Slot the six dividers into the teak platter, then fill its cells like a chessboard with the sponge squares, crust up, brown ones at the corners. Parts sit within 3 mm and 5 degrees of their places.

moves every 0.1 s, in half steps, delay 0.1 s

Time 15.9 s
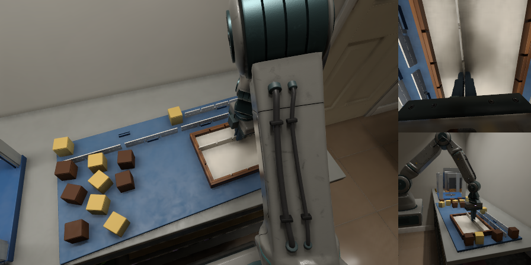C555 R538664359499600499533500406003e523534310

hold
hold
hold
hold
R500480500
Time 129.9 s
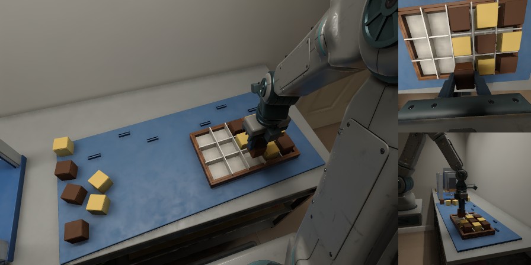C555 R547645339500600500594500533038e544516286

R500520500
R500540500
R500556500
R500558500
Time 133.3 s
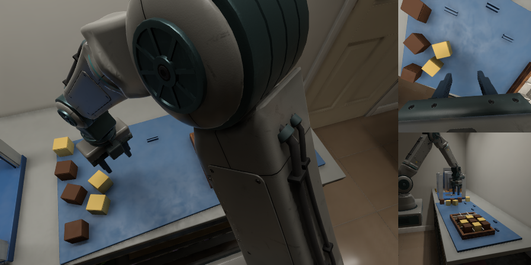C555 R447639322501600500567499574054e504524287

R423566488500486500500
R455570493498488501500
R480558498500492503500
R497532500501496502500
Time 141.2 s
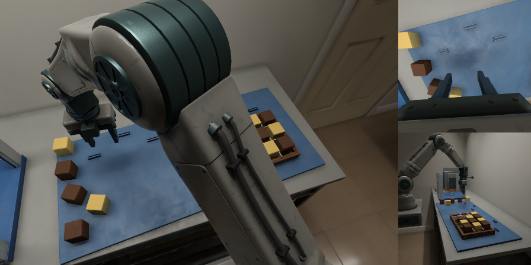C555 R435639338501600500598499520054e493533292

R392506472501506502500
R395516472501506502500
R410542475500504500500
R428566481500504500500
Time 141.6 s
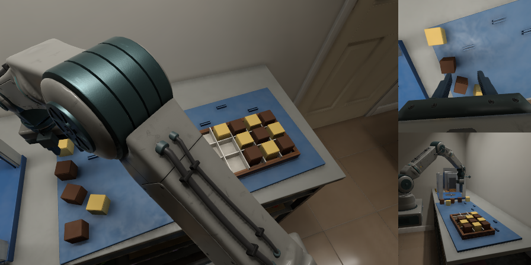C555 R412640332501600500599499517054e479544290

R458570490
R482556497501502502500
R497530500
hold
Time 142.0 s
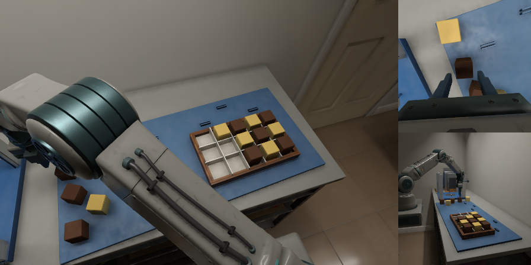C555 R402653329502600500599498514054e470555291

hold
hold
hold
R501518502500500500497
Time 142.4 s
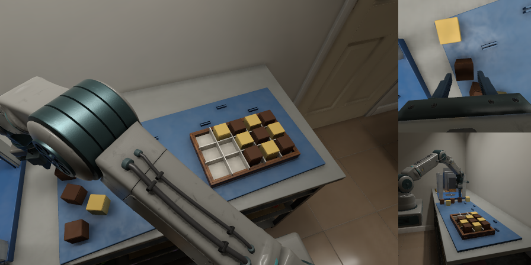C555 R402654329501600500599499514054e469556291

R500536503
R500544503500502500497
R500534500
R502518499500500500497
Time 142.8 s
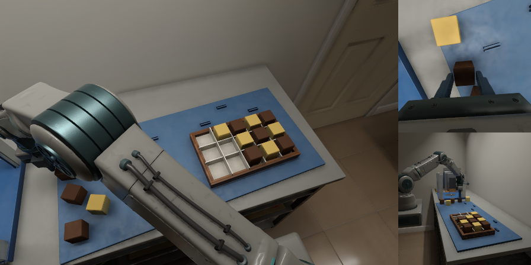C555 R402660330501600500599499514048e468559292

R500506500
R500502500500500500497
hold
R500500500500500500497
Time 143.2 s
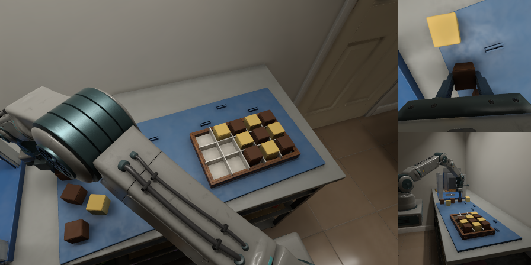C555 R402663330501600500599499513044e467560292

R500500500
R500496500500500500497
R502476499
R503452500
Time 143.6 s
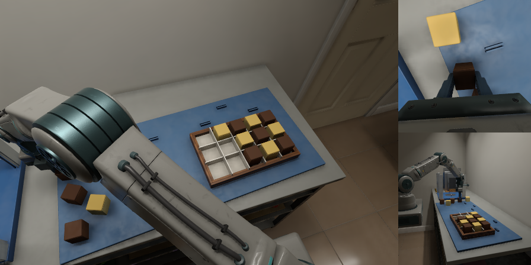C555 R402663330501600500599499513041e467560292

R514420501500498500497
R529404504
R559418509500496500500
R588448513500494500500e568428504
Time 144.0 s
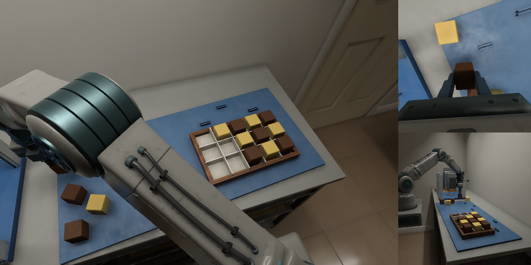C555 R404648330501600500599499514040e472551290

R609476517500496500497
R615492517500496500500
R616500516499494498500
R615500517499494498500
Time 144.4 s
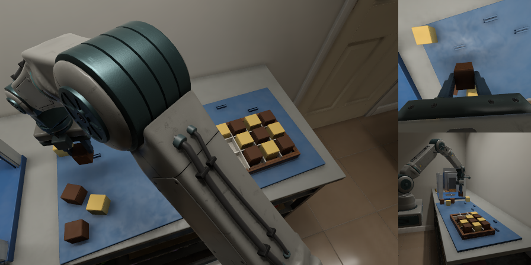C555 R425641333501600501598499518039e487537291

R615498517498496501500
R616498516500496500500
R616500516499496498500
R615500517499496498500
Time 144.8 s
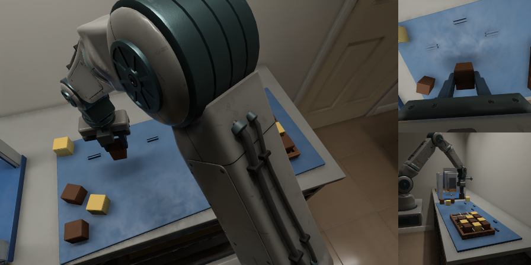C555 R449641336500600500598500522038e501528291

R615500517500496500500
R616498516500494500500
R616498516500494500500
R615500517499494498500
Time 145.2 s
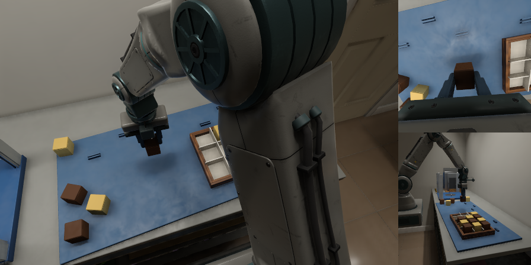C555 R473641340500600500597500525038e513522290

R615500517499496498500
R616500516500496500500
R616498516500496500500
R616500516500494500500
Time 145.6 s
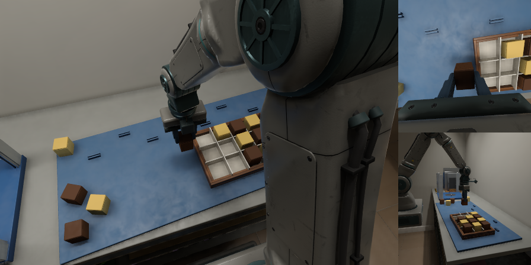C555 R497641343500600500596500529038e525519289

R614504516
R608506515500496500500
R587514512499496498500
R558520507
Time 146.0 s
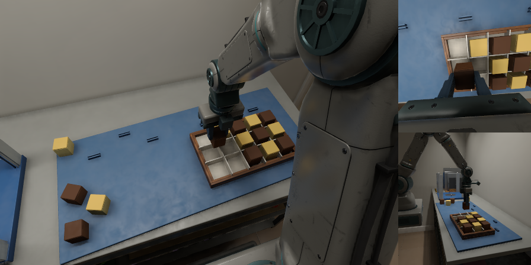C555 R521642347499600500595501532038e535518289

R527516504
R508506501
R503500500502500499500
hold
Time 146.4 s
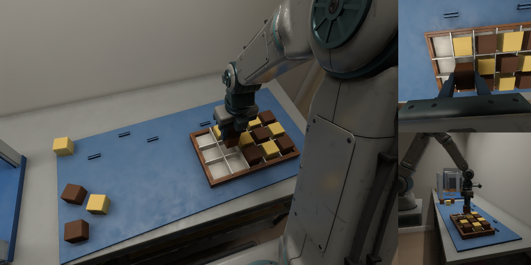C555 R528645348500600499594501533038e538519292

hold
R500520500
R500540500
R500556500
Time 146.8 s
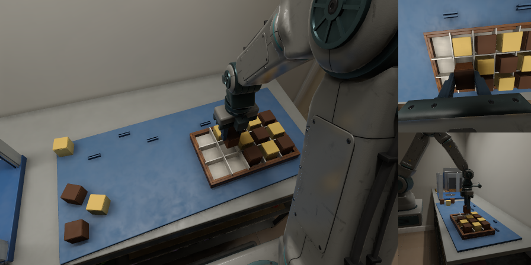C555 R529646348500600500594500533038e537520293

R498558501
R499546498
R500530500500498500509
R500514500
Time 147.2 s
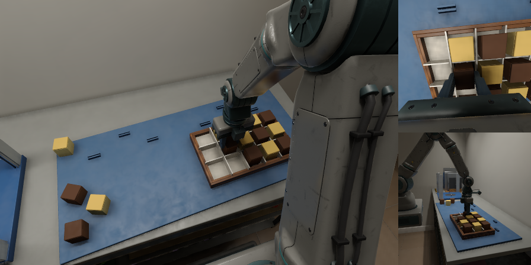C555 R528657348500600499594500533038e537525300

R500504500500500500500
R500500500
hold
hold
R500476500
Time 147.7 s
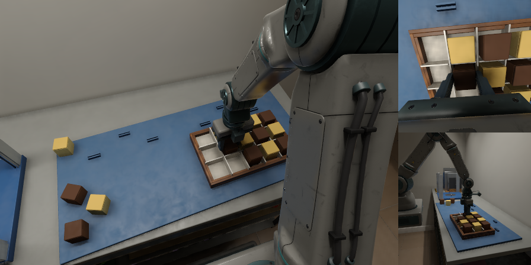C555 R528659348500600499594500534047e537526302

R499450498
R492420496
R480408491500502500507
R450424476500508500500
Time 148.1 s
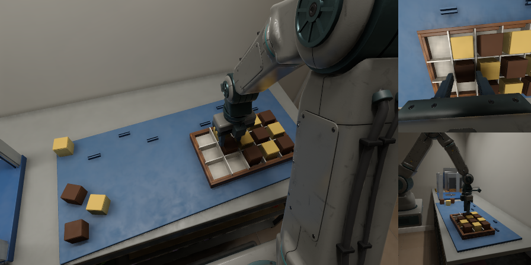C555 R528650347500600499594500533047e537521295

R419456461500510500500
R400482453500510500500
R395496451498512501500
R395500451498512501500
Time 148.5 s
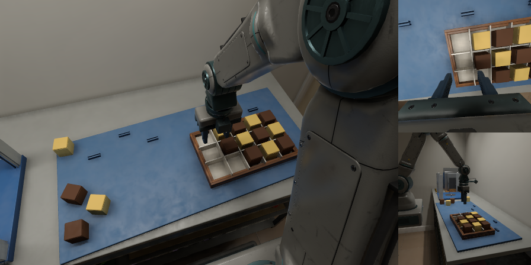C555 R513639341500600500596500528054e531515284

R395500451500512500500
R395500451500510500500
R395500451498510501500
R395500451498512501500
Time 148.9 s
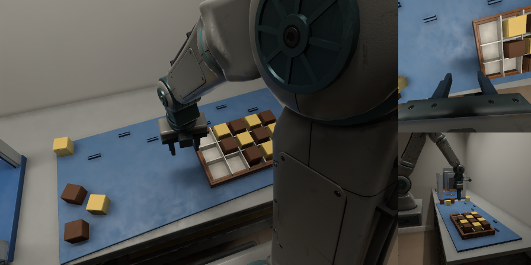C555 R492639330501600500598499519054e523515280

R395500451500512500500
R395500451500510500500
R395500451501510502500
R395500451500512503500e455514498
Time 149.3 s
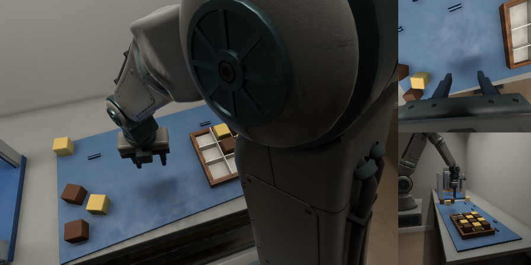C555 R473639321501600500599499512054e513516278

R395500451498512501500e453516500
R397506453500510500500
R400516453500510500500
R413540457500512500500
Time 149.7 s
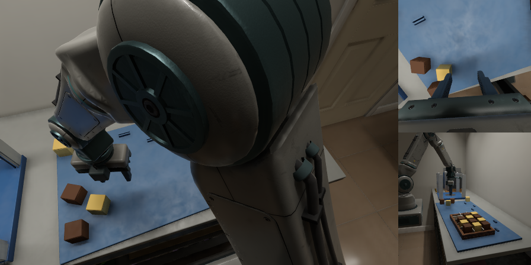C555 R448639310501600500600499503054e502520277

R431564466500510500500
R458570480501508502500
R481558492500506503500
R497532500
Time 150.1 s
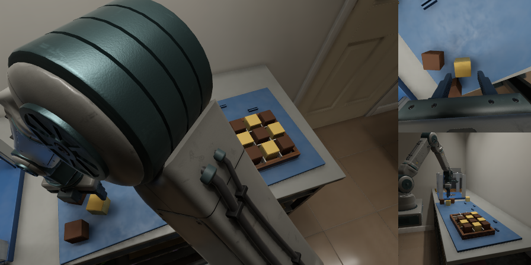C555 R433650303502600500600498496054e488528278

hold
hold
hold
hold
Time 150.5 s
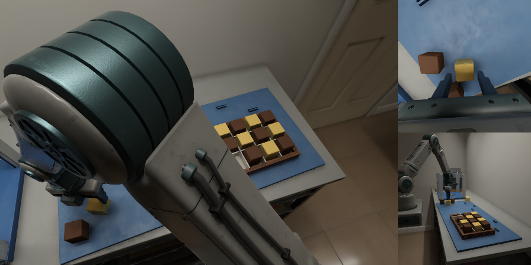C555 R433654302501600499600499494054e486530279

R500518500500500500497
R500536500
R500542500500500500497
R501534502
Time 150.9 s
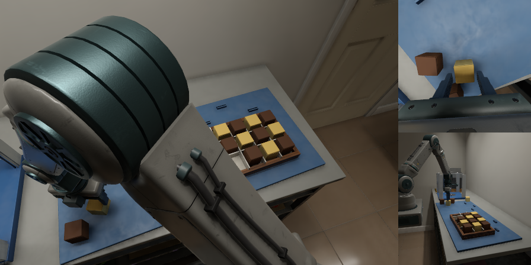C555 R433658302501600499600499494051e484532280

R503520500500500500497
hold
R500500500500500500497
hold
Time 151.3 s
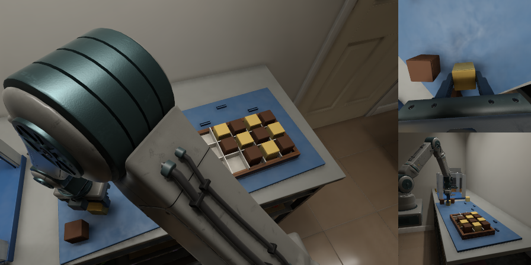C555 R433663303501600499600499494045e482535281

R500498500500500500497
hold
R500496500
R500480500500500500497
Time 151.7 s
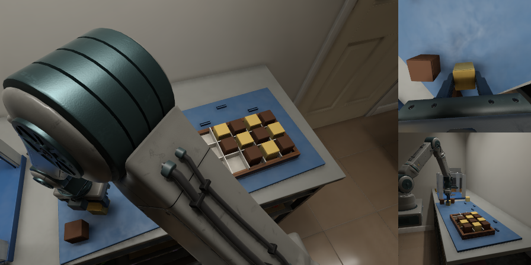C555 R433663302501600499600499494042e482534281

R502458499
R508430501500496500500
R521412506500494500497
R545418515500492500500
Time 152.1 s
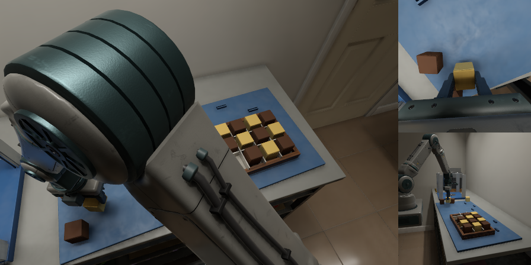C555 R434652303501600499600499496040e486530279

R573440523500490500500
R592470528499490498500
R601490531499490498500
R602500533500490500497
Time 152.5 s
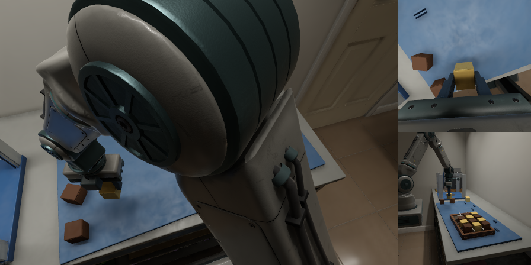C555 R450641308501600499600499503039e500520276

R602500533500488500500
R603498532500488500500
R603500532500490500500
R605500533500490500500
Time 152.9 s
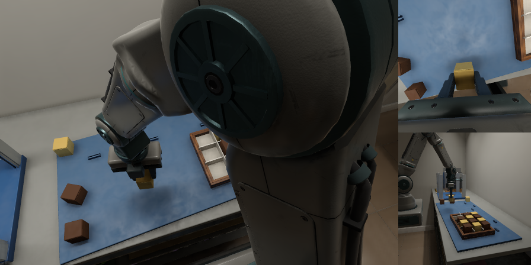C555 R471641314500600499599500511038e512516277

R605500533499490498500
R603500532502490499500
R603500532502490499500
R603498532500488500500
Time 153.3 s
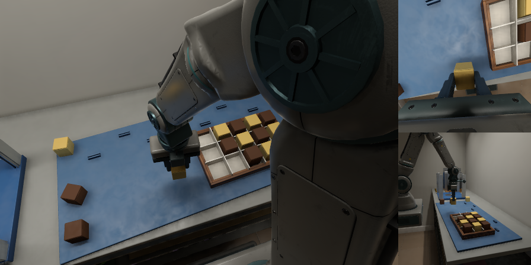C555 R492642321500600500598500519038e522514277

R603498532500488500500
R605500533502490499500
R603500532500490497500
R601504531499490498500
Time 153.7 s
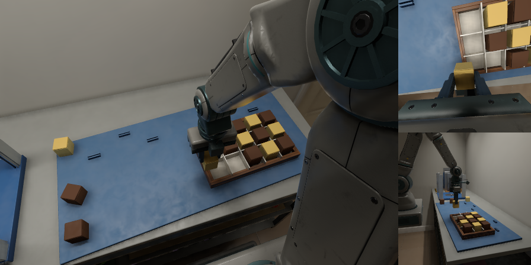C555 R511641327499600500597501526038e531513278

R595508531500490500500
R576514523502492499500
R551518515502494499500
R523514507
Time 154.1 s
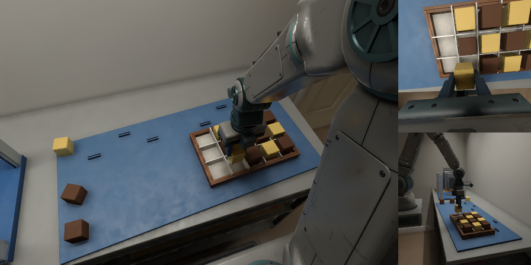C555 R532644333500600500594500533038e538514281

hold
hold
hold
R498520501
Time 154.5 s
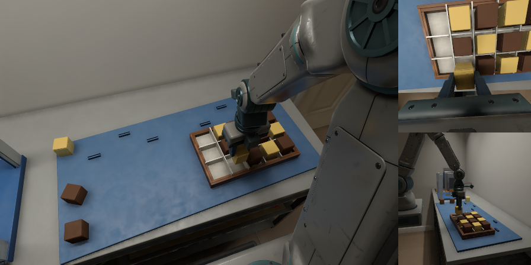C555 R533645334500600500594500534038e539515283

R500540500499500498500
R500556500
R500558500
R500548500
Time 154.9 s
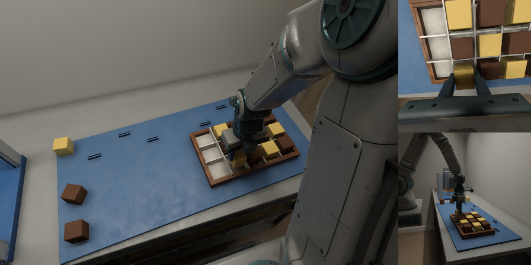C555 R533654334500600499594500534038e538518289

R500532500500500500509
R500514500
hold
hold
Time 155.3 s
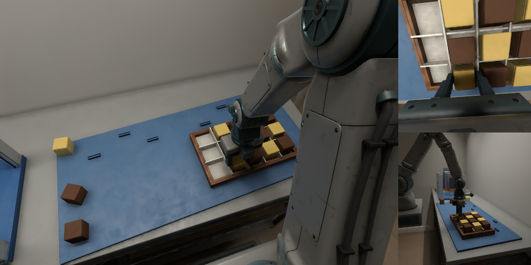C555 R533659334500600499594500534047e538522296

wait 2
R500480500
R499454498
R495424497
R485410497500504500507
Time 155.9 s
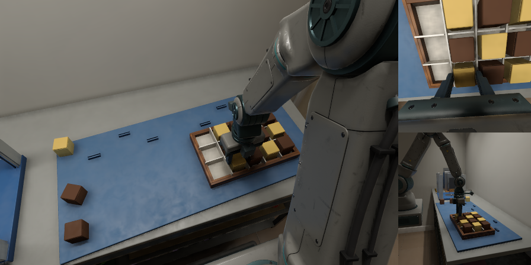C555 R533655334500600499594500534047e538519292

R454424491500508500500
R421450485498510501500
R398478480498512501500
R393494479500512500500e471500493
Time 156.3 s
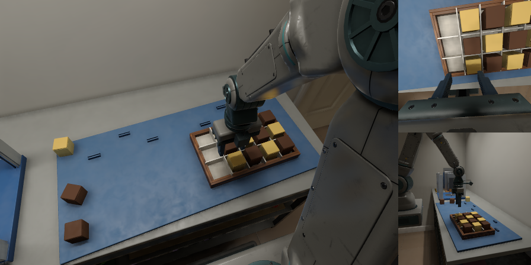C555 R524640332500600499596500529054e535513278

R393500479500512500500
R393500479500512500500
R390500479500512500500
R391500478501512502500
